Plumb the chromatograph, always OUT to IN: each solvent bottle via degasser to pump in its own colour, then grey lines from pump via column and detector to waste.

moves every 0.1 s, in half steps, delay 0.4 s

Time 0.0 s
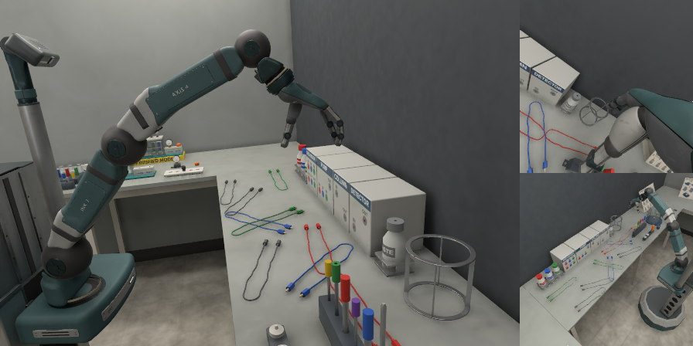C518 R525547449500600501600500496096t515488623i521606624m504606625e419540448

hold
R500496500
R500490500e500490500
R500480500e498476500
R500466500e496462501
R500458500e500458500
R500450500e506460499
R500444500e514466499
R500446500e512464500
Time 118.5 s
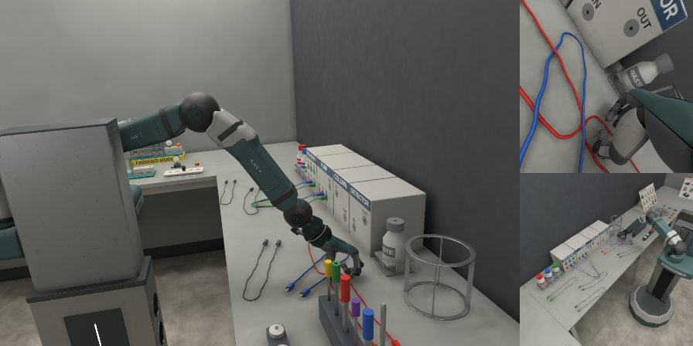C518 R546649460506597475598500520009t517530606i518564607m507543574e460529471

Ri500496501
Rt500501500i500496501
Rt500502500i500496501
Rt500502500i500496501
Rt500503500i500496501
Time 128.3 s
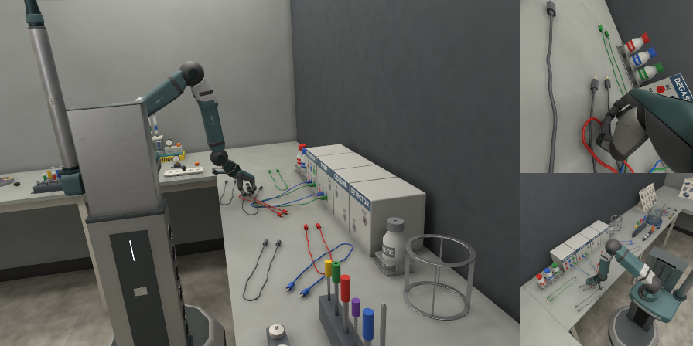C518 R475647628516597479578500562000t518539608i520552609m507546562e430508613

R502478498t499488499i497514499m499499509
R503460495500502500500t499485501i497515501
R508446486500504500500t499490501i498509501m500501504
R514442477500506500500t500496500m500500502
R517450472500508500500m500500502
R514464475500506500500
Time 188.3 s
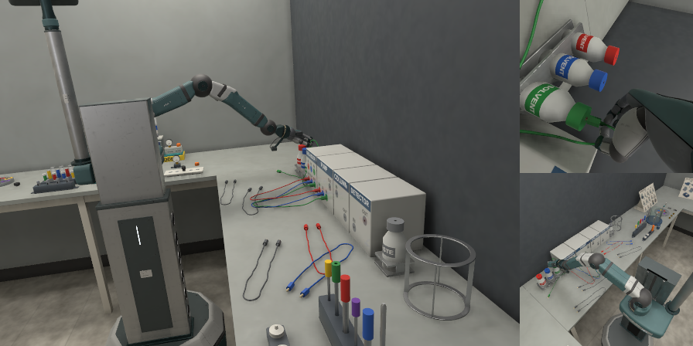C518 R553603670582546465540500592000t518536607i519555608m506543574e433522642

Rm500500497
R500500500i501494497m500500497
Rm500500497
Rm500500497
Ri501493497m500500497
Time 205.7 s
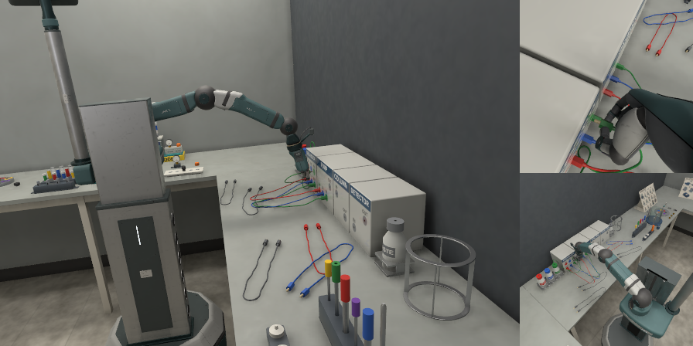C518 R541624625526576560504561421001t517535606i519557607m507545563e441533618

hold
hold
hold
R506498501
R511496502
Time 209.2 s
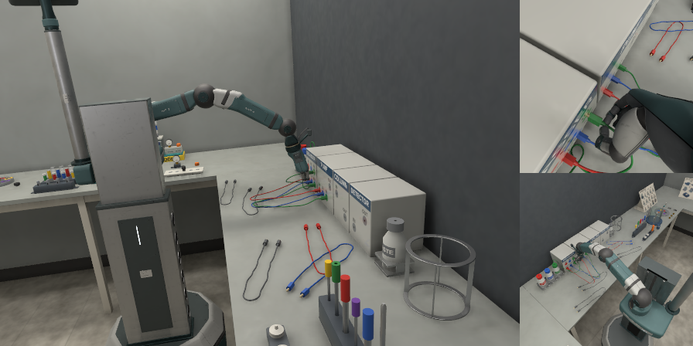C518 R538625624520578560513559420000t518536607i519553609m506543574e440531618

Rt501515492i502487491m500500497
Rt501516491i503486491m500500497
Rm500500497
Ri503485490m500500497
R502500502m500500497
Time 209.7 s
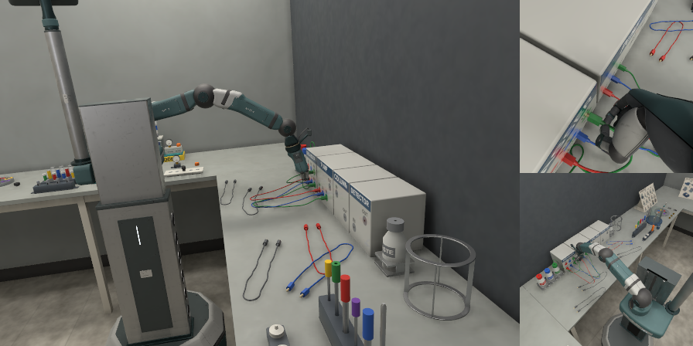C518 R538625624520578560513559420000t518538605i519551607m506543570e440531618

R503500504m500500497
R505500507500498500500m500501498
R509500506m500501498
R513500506t502516491m500501499
R517498505m500501499
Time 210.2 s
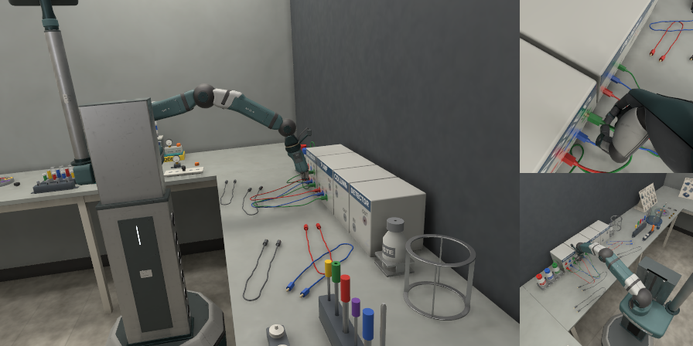C518 R538625624520577560513559420000t518538605i519551607m506543565e440531618

R520498506
R520498506
R518496507
hold
R515496505
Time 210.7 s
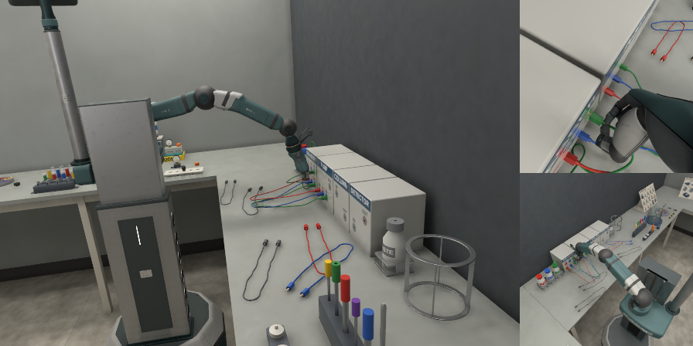C518 R540625625520578560513559420000t518538605i519552607m506545563e441534618

hold
hold
R505496503
R498498500
R498498500
hold
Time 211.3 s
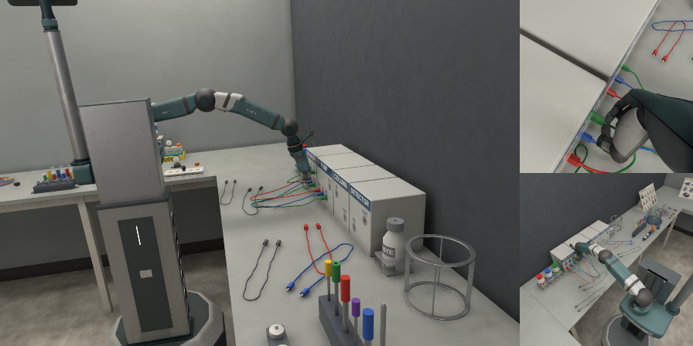C518 R540625626520577560513559420000t517539605i519552607m506545563e441535618

R500498502
hold
Ri503485490
Rt502509495i502491494m500500502
Rt501498499i500504498m500499505
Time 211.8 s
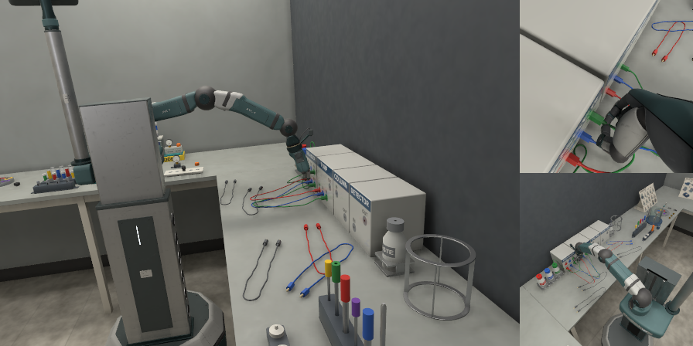C518 R540625625520577560513559420000t517539605i519552607m506545563e441533618

Rt500491501i498513500m500497508
Rt500489502i498513501m500499508
Rt500491502i498510501
Rt500496501i499503501m500501503
Rt500499500m500500502
R498498498i500499500
R492488491500502500500
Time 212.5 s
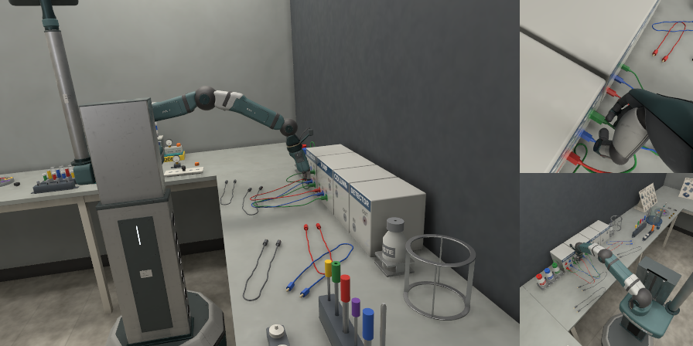C518 R540625626520578560513559420011t517529606i517565608m506543572e441533618

R486476482
R476468478500504500500
R465466478
R452464483
R445464488500502500500
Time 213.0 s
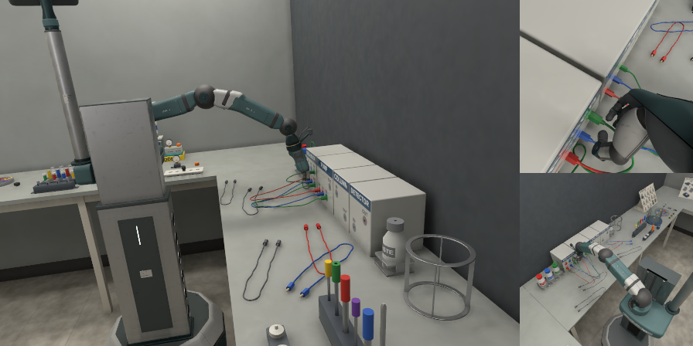C518 R538623624520578560513558420012t517528606i517566608m506543574e440530617

R450470493
R464478495500502502500
R481488497
hold
R500500500
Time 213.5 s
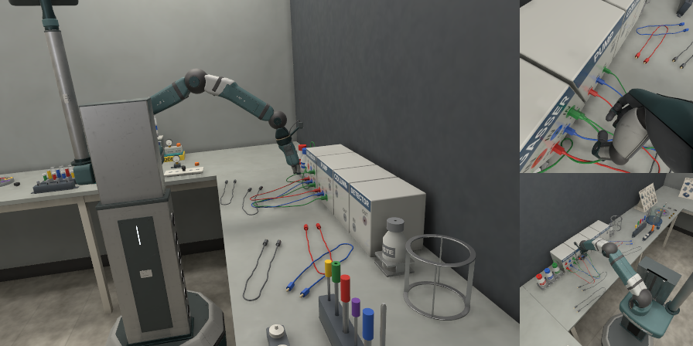C518 R527614620522577559511558420012t517528606i517566608m506543574e432513616

hold
hold
B496500500
B488500500
B478500500
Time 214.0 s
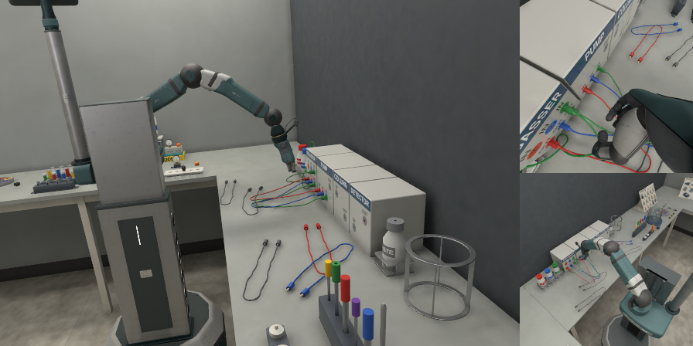C518 R525613620522578559510559420012t517528606i517566608m506543574e431510616

B470500500
B462500500
B455500501
B447500501
B441500501
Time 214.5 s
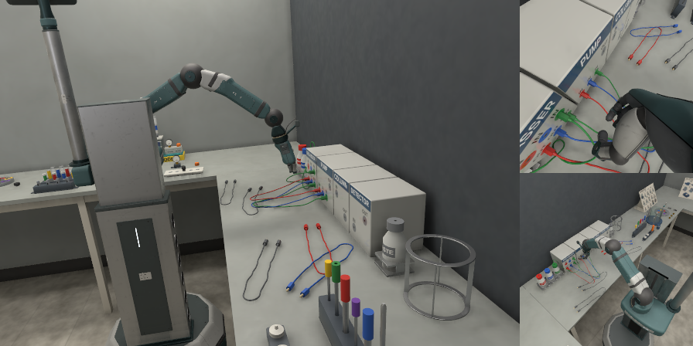C518 R526613612522578559510559420012t517528606i517566608m506543574e432510608

B436500501
B433500501
B430500501
B427500501
B426500502
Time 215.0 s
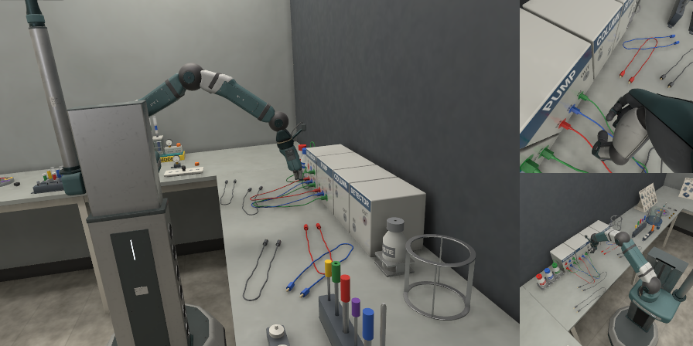C518 R530613585522578559510559420012t517528606i517566608m506543574e436510581

B427500502
B428500502
B431500501
B434500501
B439500501
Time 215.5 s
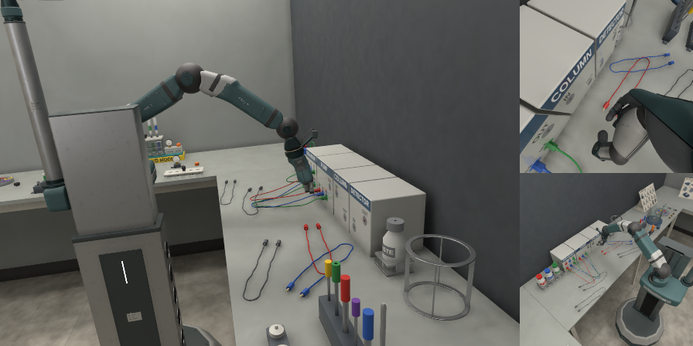C518 R536613549521578559511559420012t517528606i517566608m506543574e442510544

B444500501
B452500501
B458500501
B466500501
B474500501
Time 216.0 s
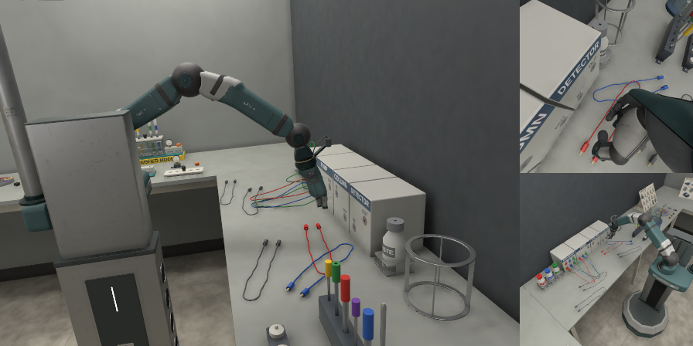C518 R541613516521577560511559420012t517528606i517566608m506543574e448510511

B483500500
hold
hold
hold
hold
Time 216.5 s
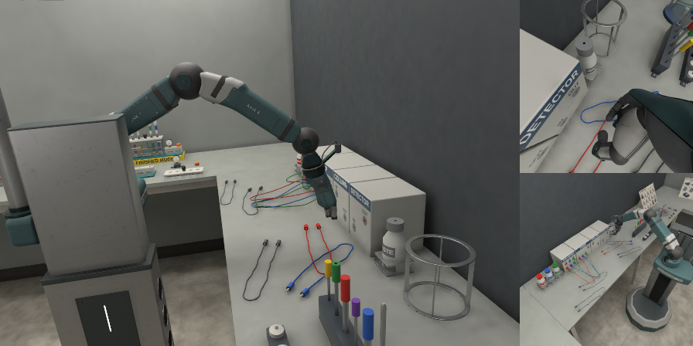C518 R544613500521577560511559420012t517528606i517566608m506543574e450510495

hold
hold
hold
R496508509497492496500t500498500i500502500
R491516516497484493500
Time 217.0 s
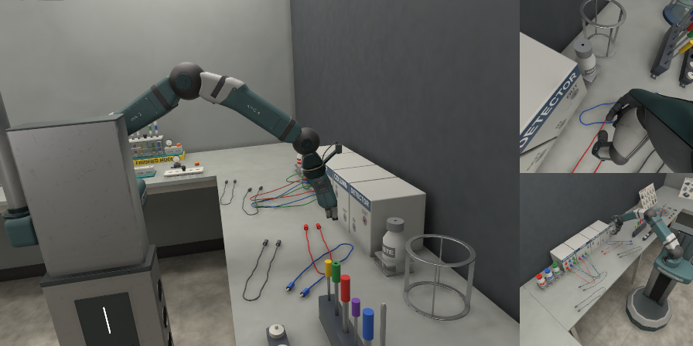C518 R544613500521578560511559420012t517528606i517566608m506543574e450510495

R485524527493476487500t500499500
R484528534493470485500
R482530536491468483500
R482532536491468483500
R480532536491468483500
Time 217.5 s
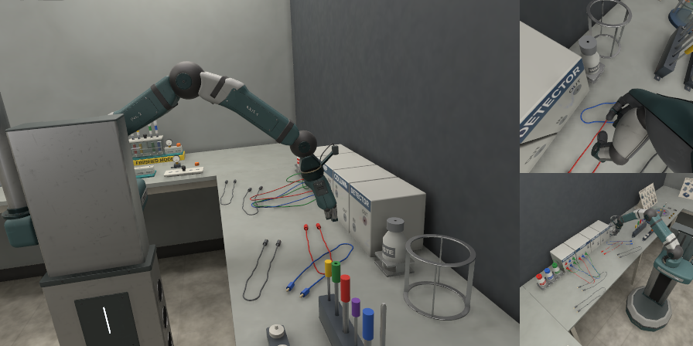C518 R542616503519578560522556420014t517526606i517568608m506543574e450509496

R480530536489468484500
R480530536489468484500
R481530538488468482500
R483532538488470482500
R483532538486470482500
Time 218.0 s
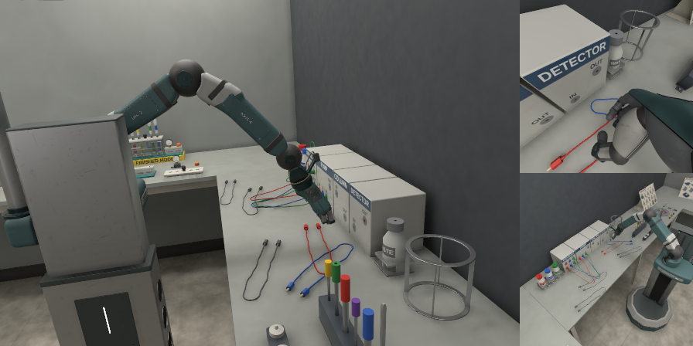C518 R537624512513581557552543427014t517527606i517568608m506543574e449509500

R481532538487470484500
R478530537486470482500
R481530538486470482500
R481530538486470482500
R481532538484470483500
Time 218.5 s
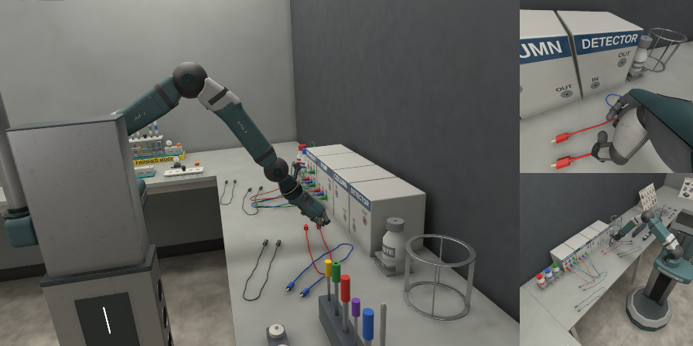C518 R533632522511585551577526441014t517527606i517568608m506543574e450511504

R482528536486474482500
R485524527489480486500
R490516520492486489500
R494508511
R497502505500498498500
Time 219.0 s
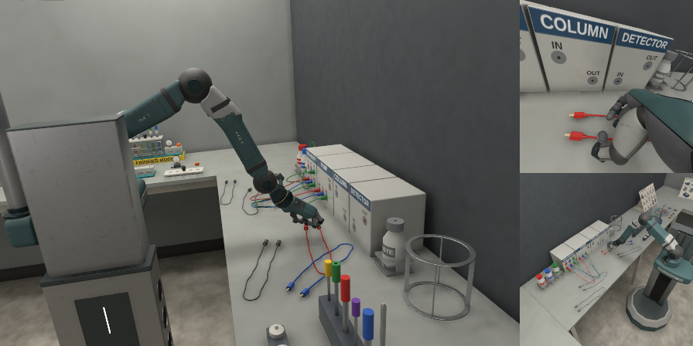C518 R528640531512590542592506462014t517527606i517568608m506543574e452515509

hold
hold
R504506520500496500500
R507512537500494500500
R505518540500494500500
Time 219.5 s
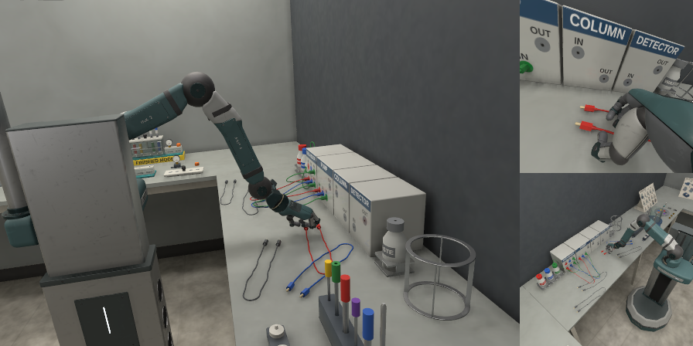C518 R526643533514591540595500468014t517527606i517568608m506543574e453517511

R504522532500494500500
R503524518
R500526508
R500516502
hold
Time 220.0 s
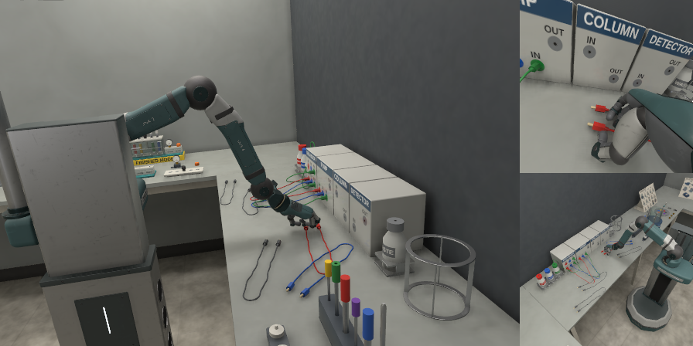C518 R527646540512591541596500472014t517527606i517568608m506543574e454521515

Rt500505500i500495500
hold
Ri500495500
R498504498i501495500
Ri501495500
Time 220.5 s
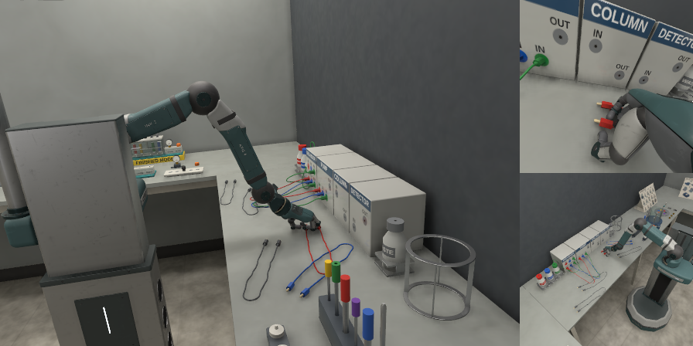C518 R528649541512591541596500473013t517527606i517567608m506543574e455524516

Rt500502500i501495500
Rt500502499i501496498
Rt501512494i502489493m500500498
Rt502520489i504482487m500500497
Rt502522487i504481487m500500497
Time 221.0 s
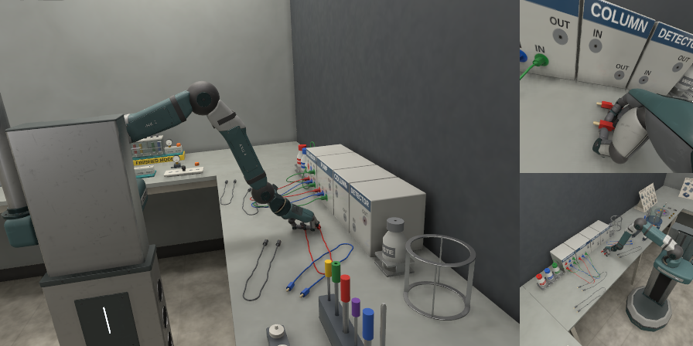C518 R528649541512590541596499473005t518532606i519560608m506543574e455524515

Ri504482490m500500497
Rt502516492i503485493m500500497
Rt502512495i502488495m500500497
Rt502511495i502488495m500500497
Rt502513493i502486492m500500497
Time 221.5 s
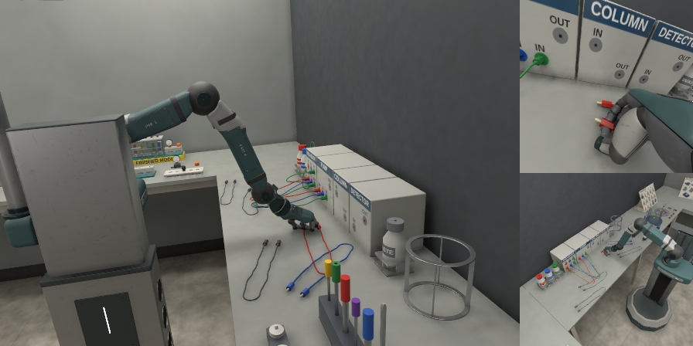C518 R527649541512591541596500473000t518535604i519557606m506543570e455524515

R500500500t502517490i502483489m500500497
R500484500t502520488i504481488m500500497
R500462502m500501498
R495448515500498500500t502516491i503484491m500501498
R488446535500494500500t502512493i502488493m500501498
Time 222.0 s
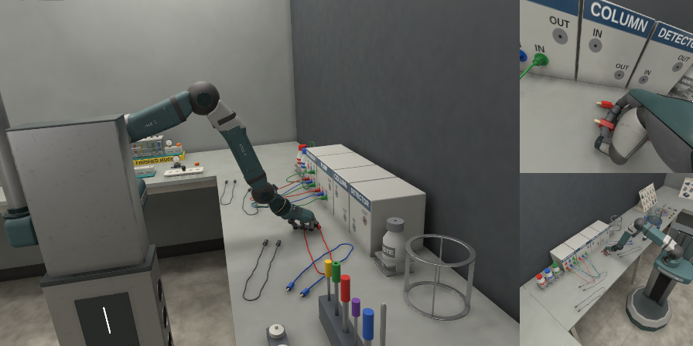C518 R527649541512591541596500473000t518535605i519557607m506543565e455524515

R481456561500488500500t502509495i502491495m500501498
R473468582500484500500m500501499
R469476595500482500500
R468476600500482500500
R468476600500482500500t502512494i500488494m500500501
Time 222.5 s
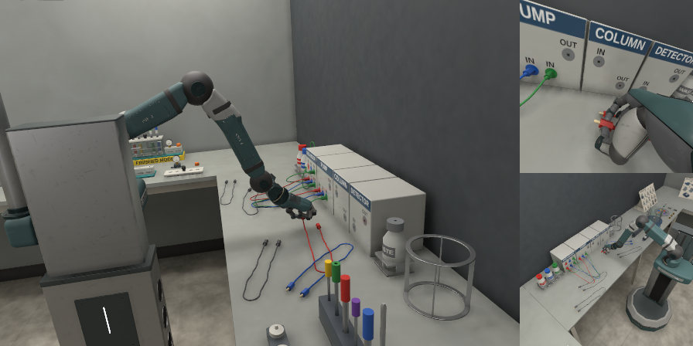C518 R525638548510590541597500477001t517535606i522557607m506545562e450515518

R468476600500482500500t502511494i500489494
R468478598500482500500t503513493i500487493
R468478598500482500500t503511494i499489494
R468476598500482500500t502513493i501488493
R466476600500482500500t502516491i503485492
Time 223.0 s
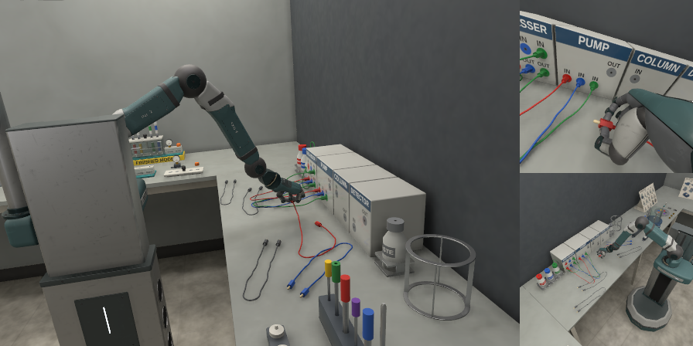C518 R517632572503591542600500493002t518535606i522557607m506545562e444511528

R466476600500482500500t501513492i498487492
R468476598500484500500t503516491i498485491
R468476598500484500500t503518489i502483489
R466476598500484500500t503520487i502482487
R466476598500484500500t503518489i502484489
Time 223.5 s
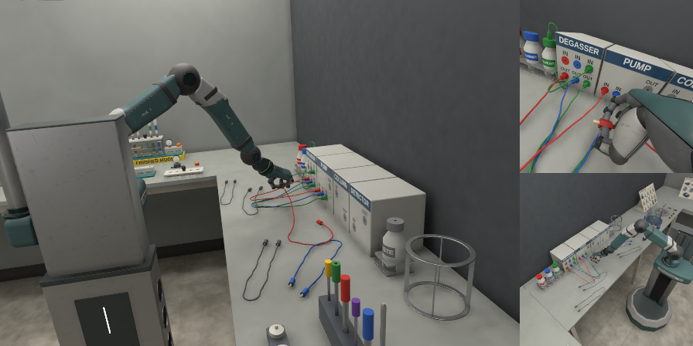C518 R509626597496591542600500510002t518535606i520557607m506545562e438510538

R468478598500486500500t503520487i503482488
R468478598500486500500t503522486i504480487
R468476598502486500500
R465476596502486500500
R465478596500486500500
